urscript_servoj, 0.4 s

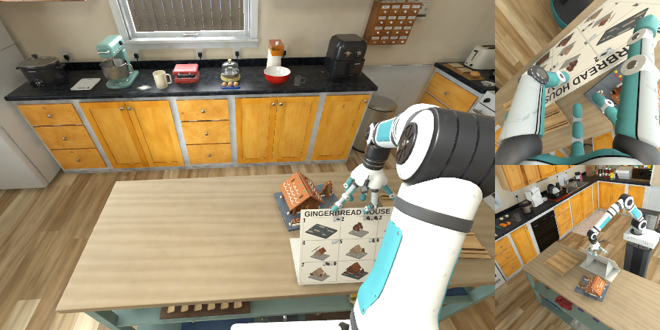R joints 24 28 98 -5 65 -22, 515 -221 1148, -21 0 -98, 98 2 -21, 54, tips 0 -35 146, 108 -35 134, 20 28 147, -20 28 146, -113 -37 129. Torso joints 843. Base. Camera 26 183 1795, 73 -2 -68, -3 -100 0
servoj([0.4120, 0.4941, 1.7072, -0.0926, 1.1307, -0.3829])
rq_move(169)
set_thumb([0.000, -0.035, 0.146])
set_index([0.108, -0.035, 0.134])
set_middle([0.020, 0.028, 0.147])
set_ring([-0.020, 0.028, 0.146])
set_little([-0.113, -0.037, 0.129])
set_torso([0.843])
set_base([0.000, 0.000, 0.0000])

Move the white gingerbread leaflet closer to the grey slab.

servoj([0.4103, 0.4688, 1.6811, -0.0897, 1.1834, -0.3870])
set_index([0.112, -0.036, 0.129])
